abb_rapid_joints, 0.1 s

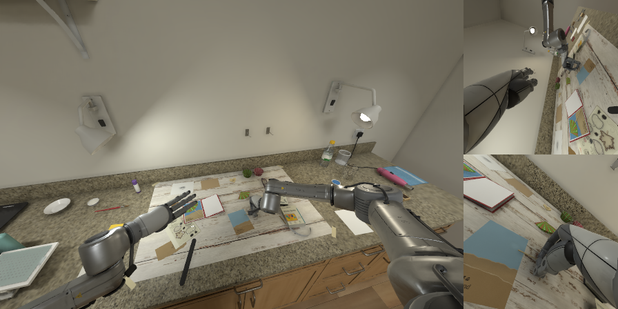R joints 50 54 -71 87 -147 45 -114, 653 -259 904, 5 0 -100, 100 1 5, 0, tips 19 46 122, 20 58 123, 7 48 70, -11 45 62. L joints 24 57 -56 127 -5 -26 24, 565 119 1103, 68 -18 -71, -22 87 -43, 38, tips 30 -105 101, 29 -155 105, 5 -162 114, -18 -153 109. Torso joints 904. Camera 141 -20 1625, 83 -19 -53, -22 -98 0
T_ROB_R: MoveAbsJ [49.6,54.4,-71.2,87.4,-147.1,44.9,-114.3], vmax, fine, tool0;
T_ROB_R: g_MoveTo 0.0;
T_ROB_R: Set_thumb [18.8,45.6,122.3];
T_ROB_R: Set_index [19.6,58.4,123.2];
T_ROB_R: Set_middle [6.8,47.7,69.9];
T_ROB_R: Set_ring [-10.8,45.4,61.7];
T_ROB_L: MoveAbsJ [24.3,57.4,-56.1,126.7,-5.2,-25.7,23.7], vmax, fine, tool0;
T_ROB_L: g_MoveTo 37.6;
T_ROB_L: Set_thumb [30.5,-104.7,101.0];
T_ROB_L: Set_index [28.9,-154.7,104.9];
T_ROB_L: Set_middle [4.7,-162.4,114.5];
T_ROB_L: Set_ring [-18.4,-153.3,109.4];
Set_torso [904.4];

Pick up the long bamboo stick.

T_ROB_R: MoveAbsJ [55.2,54.8,-79.8,87.3,-146.5,43.0,-108.4], vmax, fine, tool0;
T_ROB_R: Set_thumb [19.7,50.9,120.6];
T_ROB_R: Set_index [20.3,53.6,121.5];
T_ROB_R: Set_middle [6.8,47.8,69.6];
T_ROB_R: Set_ring [-10.8,45.5,61.4];
T_ROB_L: MoveAbsJ [24.5,57.5,-56.2,126.7,-5.1,-25.7,23.7], vmax, fine, tool0;
T_ROB_L: g_MoveTo 37.8;
T_ROB_L: Set_thumb [30.8,-104.7,101.1];
T_ROB_L: Set_middle [4.7,-165.8,110.0];
T_ROB_L: Set_ring [-19.0,-156.7,104.7];
